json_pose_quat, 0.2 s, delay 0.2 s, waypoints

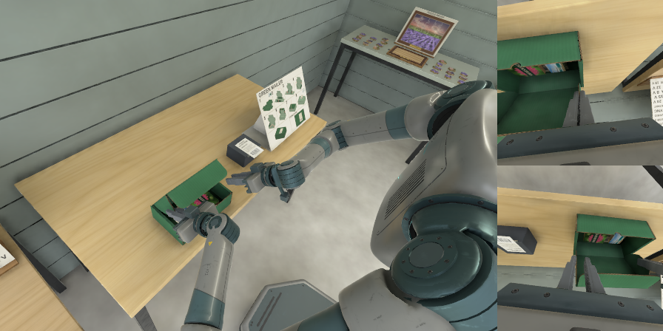R 552 -60 171, 74 0 -67, 9 99 9, 20. L 638 158 136, 83 -7 -56, 7 100 -2, 2. Base. Camera 252 479 910, 29 -62 -73, -82 -55 14
{"right": {"position": [0.552, -0.060, 0.171], "rotation": [0.404, 0.058, 0.912, 0.025], "gripper": 0.020}, "left": {"position": [0.638, 0.158, 0.136], "rotation": [0.468, 0.029, 0.883, -0.024], "gripper": 0.002}, "base": [0.000, 0.000, 0.000]}

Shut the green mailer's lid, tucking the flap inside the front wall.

{"right": {"position": [0.545, -0.045, 0.229], "rotation": [0.271, 0.053, 0.955, 0.109], "gripper": 0.008}, "left": {"position": [0.638, 0.158, 0.135], "rotation": [0.469, 0.027, 0.882, -0.023], "gripper": 0.000}, "base": [0.000, 0.000, -0.001]}
